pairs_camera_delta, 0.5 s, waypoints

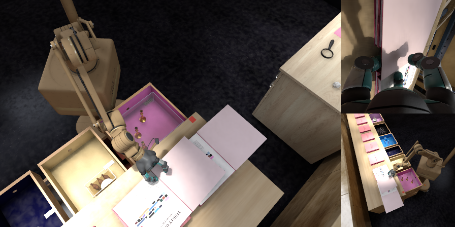R -53 257 1102, 64 65 40, 22 34 -91, 45, tips 0 -33 119, 29 17 120, -28 16 119. Camera 1151, 2 -45 -89

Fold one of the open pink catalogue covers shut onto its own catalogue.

position x=-4 y=+0 z=-10 rotation rx=+16.0 ry=+13.3 rz=-7.3 grip=+1 thumb thumb_x=+0 thumb_y=+0 thumb_z=+0 index index_x=+0 index_y=+0 index_z=+0 middle middle_x=-1 middle_y=+1 middle_z=+1
